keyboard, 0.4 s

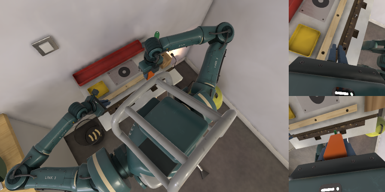R 57 688 395, 0 100 1, 81 -1 59, 42. L -175 817 274, 44 78 45, 72 0 -70, 8. Base. Camera 884, 4 93 36, 100 -4 0

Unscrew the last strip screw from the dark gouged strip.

R> d69 f4 w49 x10 L> a38 f12 w16 x8
